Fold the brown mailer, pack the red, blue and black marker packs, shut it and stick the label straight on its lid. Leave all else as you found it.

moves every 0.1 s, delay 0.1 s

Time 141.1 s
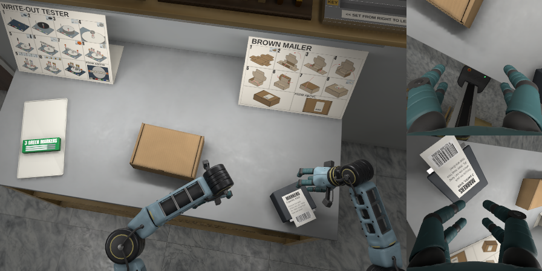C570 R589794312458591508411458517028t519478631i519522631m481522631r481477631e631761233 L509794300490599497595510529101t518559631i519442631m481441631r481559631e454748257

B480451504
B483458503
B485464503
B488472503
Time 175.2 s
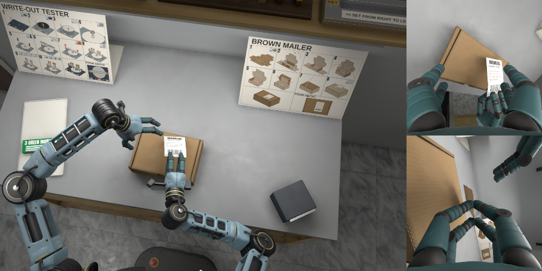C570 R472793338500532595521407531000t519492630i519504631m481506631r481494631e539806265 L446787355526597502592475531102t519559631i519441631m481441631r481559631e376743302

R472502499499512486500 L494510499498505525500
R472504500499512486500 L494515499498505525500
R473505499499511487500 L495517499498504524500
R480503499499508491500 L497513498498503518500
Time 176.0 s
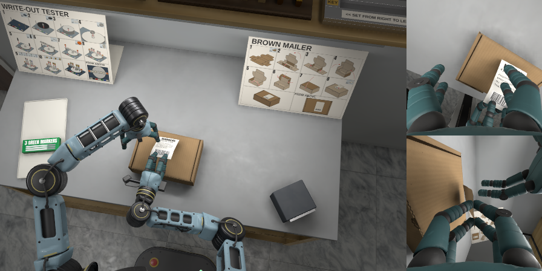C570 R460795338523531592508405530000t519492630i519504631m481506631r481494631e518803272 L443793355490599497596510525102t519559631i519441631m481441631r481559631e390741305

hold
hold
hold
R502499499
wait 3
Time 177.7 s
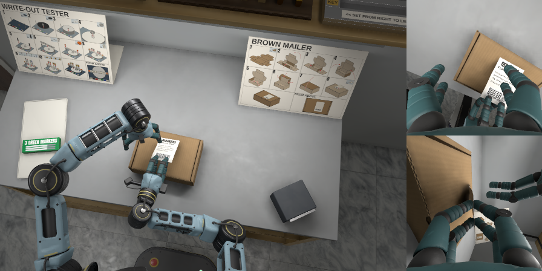C570 R460802336522538590509408537000t519492630i519504631m481506631r481494631e519805270 L445796354490599497596510525102t519559631i519441631m481441631r481559631e392742306

R499515494492500502500 L515531491
R500511496494500501500 L511533491
L508531493
L505527495
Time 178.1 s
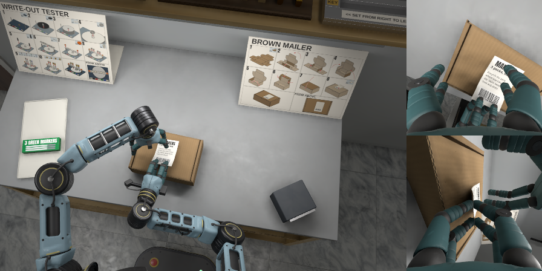C570 R460807334521546586511411545000t519492630i519504631m481506631r481494631e518807269 L450805352490599497596510525102t519559631i519441631m481441631r481559631e394746307

L503523497
L501515498
L500511498
hold
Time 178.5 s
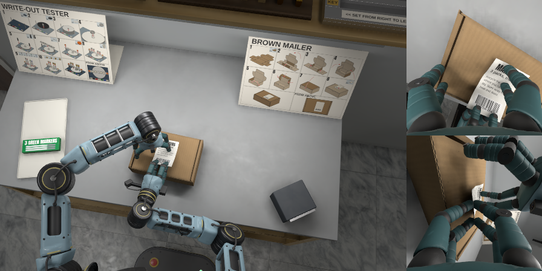C570 R460807334521547586511412546000t519493630i519504631m481506631r481494631e518807269 L450810351492600498596508525102t519559631i519441631m481441631r481560631e393748308

R501500499
hold
Lr500499501
hold
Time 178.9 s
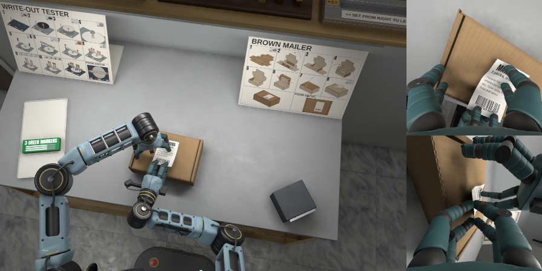C570 R460807334521547586511412546000t519493630i519504631m481506631r481494631e518807269 L450811351494600499597506525102t519559631i519441631m481441631r481560631e392748308

Lt500500501
Rt500505498i500491495m500489494r500511494
Rt500502499i500497498m500496498r500504498 Lr500498501
R501498500t500499500i500501500m500501500r500499500
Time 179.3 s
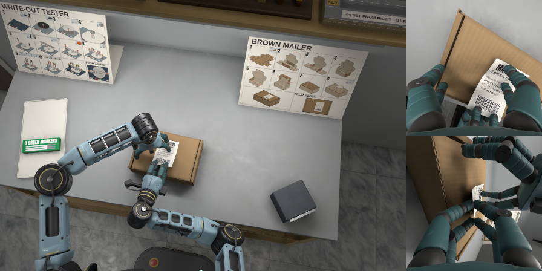C570 R460807334521547586511412546000t519493630i519505631m481506631r481494631e518807269 L450811351494600499597506525102t518559631i519441631m481441631r481560631e392748308

R501497499t500497500i500503500m500503500r500497500
R501496499t500495500i500505500m500505500r500495500
R500495498t500482500i500519500m500517500r500481499
R500495496t500475499i500522500m500520500r500475498
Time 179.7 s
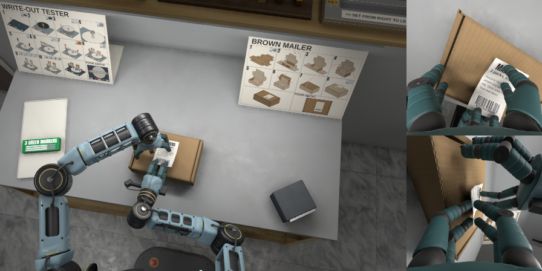C570 R460806334521547586511412546005t519488631i519509631m481510631r481489632e518807269 L450811351494600499597506525102t518559631i519441631m481441631r481560631e392748307

R499494493t500476499i500517500r500476497
R498494488t500484497i500509499r500484496 Lr500498500
R496493482t500489498
R495493479t500495500i500497500m500497500r500496499 Lt501499500
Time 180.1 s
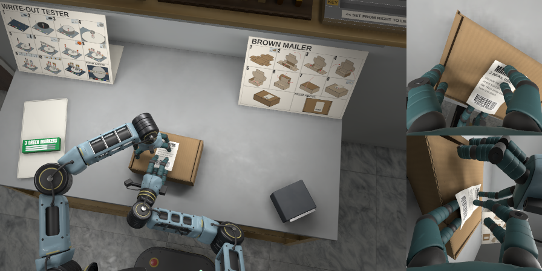C570 R460805333521546586511411545047t519464629i519528631m481527631r481465630e517807269 L451811351494600499597506524103t518561631i519441631m481441631r481559631e392748308

R494492477t500505501i500491498m500491498r500508500 L499507499
R495492478t500509501i500490498m500491498r500511501
R496493482e495499501 Lt501497501
Rt500505500m500496499r500506500e497498502 Lr500499501
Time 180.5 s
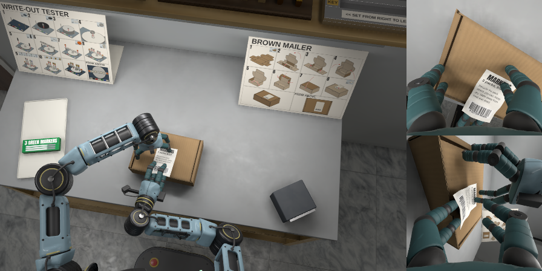C570 R458803327521547586511412545036t519468630i519520630m481520630r481470630e516807268 L451811351494600499597506524104t518561630i519441631m481441631r481559631e392748308

Rt500504500i500497500m500497500r500505500 Lt501497501
Rr500503500
Ri500499501m500500501r500501501 Lt500496501
Rm500500501
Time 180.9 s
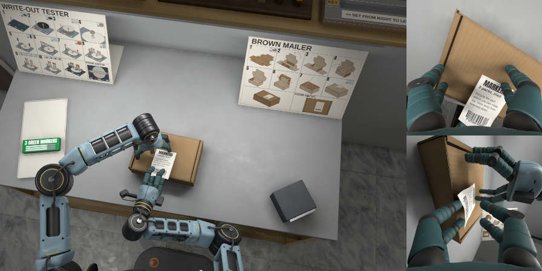C570 R458802325521547586511412546028t519473630i519517629m481517630r481475630e515807269 L451811350494600499597506524104t519561630i519441631m481441631r481559631e392748308

Lt500495502
Lr500498501
R500501501
Ri500501500 Lt500495502
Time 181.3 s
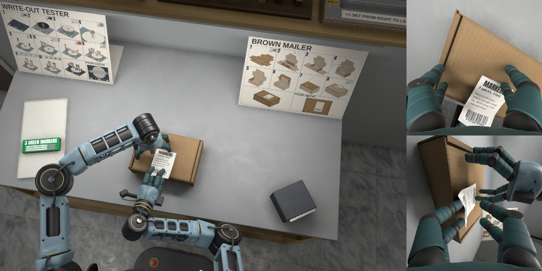C570 R458802325521547586511412546028t519473630i519517630m481518630r481475631e515807269 L451811351494600499597506524104t519561631i519441631m481441631r481559631e392748308

Lt500494502
Rt500500501
hold
R500500501m500501500 Lt500494502
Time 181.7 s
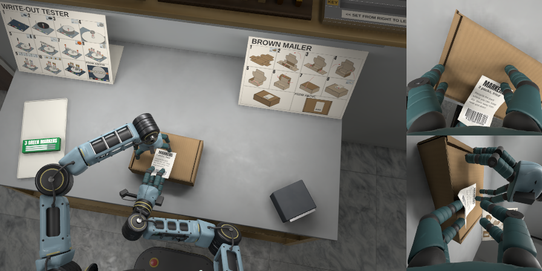C570 R458802325521547586511412546028t519473631i519518630m481518631r481474631e515807269 L451811351494600499597506524103t519560631i519441631m481441631r481559631e392748308

Rr500499500 Lt500493502
hold
R501501501
R501502503 Lr500499500
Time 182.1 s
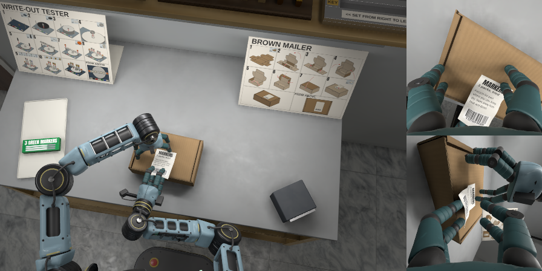C570 R458802325521547586511412546029t519473631i519518630m481518631r481474631e515807269 L451811351494600499597506524103t519560631i519441631m481441631r481559631e392748308

R501503504t500503499i500496499m500496499r500505499
R501503504t500504499i500494499m500494499r500506499 Lt500493502
R501503503t500504499r500506499 Lt501492502
R501503501t500504499i500494499m500494499r500505499
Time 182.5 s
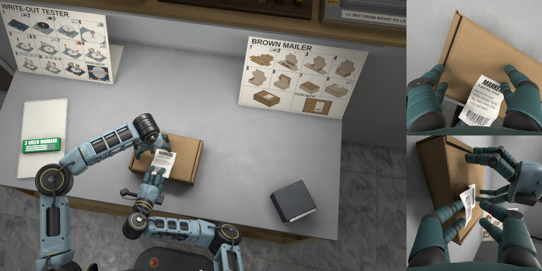C570 R458803326521547586511412546022t519476631i519514630m481515630r481478630e516807269 L451811351494600500597506524103t518560631i519441631m481441631r481559631e392748308

R500503500t500504499m500495499r500504499
R500503499t500504499i500496499m500496499
R500503499t500503500r500503500
Ri500497500m500498500
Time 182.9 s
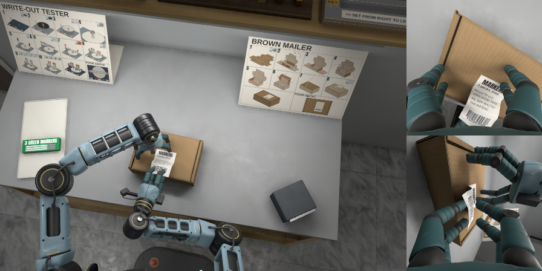C570 R458804326521547586511412546013t519480629i519509629m481510629r481482629e516807268 L451811351494600500597506524103t519560631i519441631m481441631r481558631e392748308

R500502500t500502500m500498500r500503500 Lr500500499
Rt500502500i500498500m500497500 Lt500492502
Rt500502500i500498500r500502500 Lr500501500
Rt500502500i500498500m500497500r500502500
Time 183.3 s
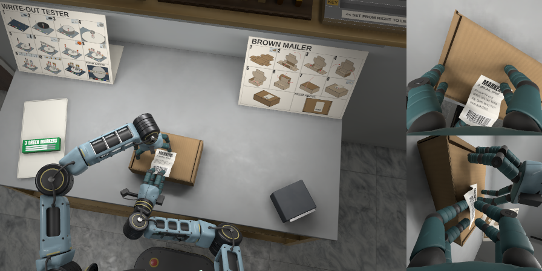C570 R458804326521547586511412546008t519483630i519507629m481507629r481485629e516807268 L451811351494600500597506524103t519560631i519441631m481441631r481558631e392748308

Rt500502500i500498500r500502500
Rt500502500i500498500m500498500r500502500
Rt500502500i500498500m500498500r500502500 Lt501491502
Rt500502500i500498500r500502500
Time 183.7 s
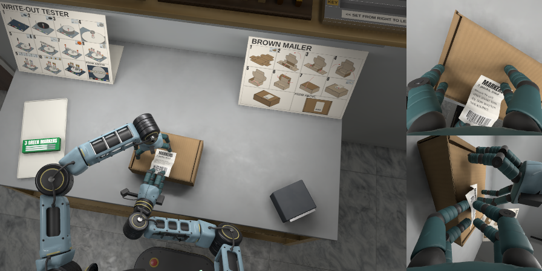C570 R458804326521547586511412546003t519485630i519505629m481505629r481487629e516807268 L451811351494600500597506524103t518560631i519441631m481441631r481559631e392748308

Ri500498500m500498500r500502500
Rt500502500i500498500r500502500
Ri500498500m500497500r500502500
Rt500503499i500497498m500496498r500503499 Lt500491502
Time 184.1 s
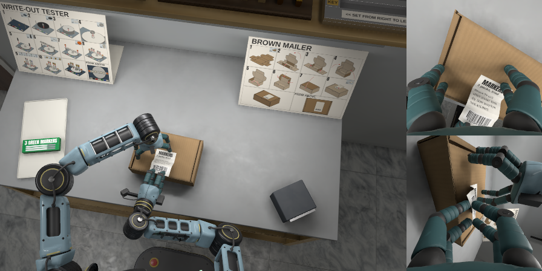C570 R458804326521547586511412546000t519487630i519503629m481504629r481488630e516807268 L451811351494600500597506524102t519559631i519441631m481441631r481559631e392748308

Ri500496498m500495498r500504499
Rt500504499i500495498m500494497r500506498
Ri500495498
R500499500i500494498 L497503499
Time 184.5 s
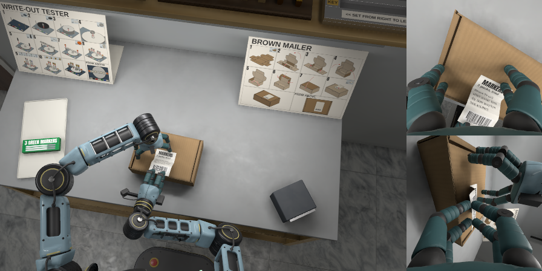C570 R458804326521547586511412546000t519488629i519502629m481503629r481489630e516807268 L451811351494600500597506524102t519559631i519441631m481441631r481559631e392748308

R500497500m500494497r500506498 L497495499t500491503
R500495500 L499490503
R500493500i500494497m500493497 L501488510
R500494499t500504499r500506498 L504491514
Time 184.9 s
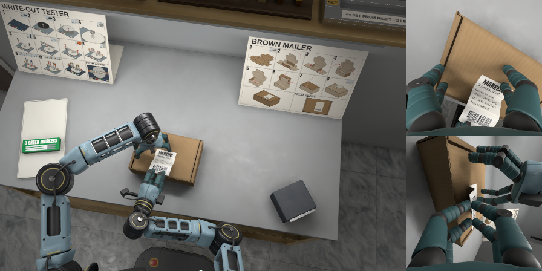C570 R458803326521547586511412546000t519488630i519502629m481502629r481489630e516807269 L451810351492600498597508524096t519553633i519441631m481441631r481559631e394748308

Ri500494497 L505496515t500505498
Rr500507498 L504503512t500508498
Rt500504498i500493496m500493496 L502510508t500507498
R501496500 L501512503
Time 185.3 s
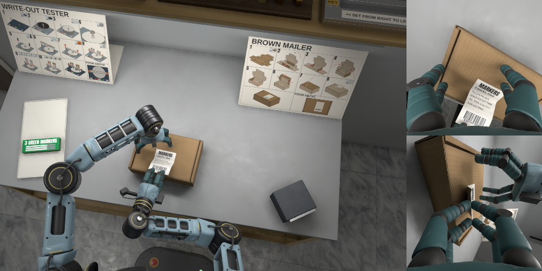C570 R458802326521547586511412546000t519489630i519502629m481502629r481489630e515807269 L452809356490599497596510525100t519557632i519441631m481441631r481559631e399749308

R502492503m500492496r500507497
R502487507i500492496r500508497
R503485511m500492495 Lt500501500
R504484514 L501505500
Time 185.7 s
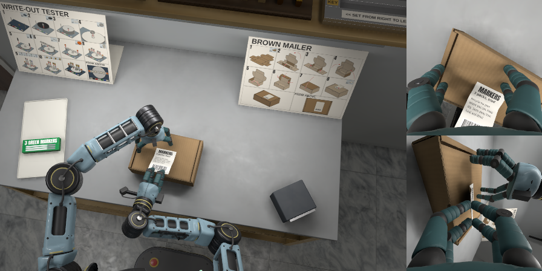C570 R458800327521547586511412546000t519489629i519501629m481502629r481490630e515805270 L452810357491600498596509525102t519559631i519441631m481441631r481559631e399749308

R504484513
R504484512
R504484510 Lt500502500
R503484508
